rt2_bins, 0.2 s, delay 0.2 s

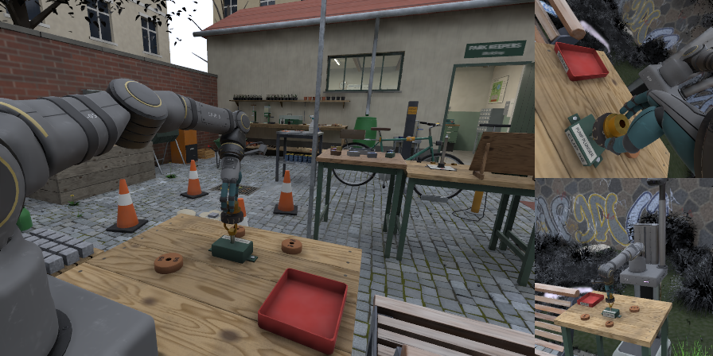R 523 6 138, 0 0 -100, -96 -29 0, 47, tips 13 9 104, 18 69 105, 3 69 105. Base. Camera 0 -298 361, 90 36 -25, 38 -92 2

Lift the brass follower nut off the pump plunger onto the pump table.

0 128 128 128 128 128 128 105 128 128 128 128 128 128 128 128 128 128 128 128
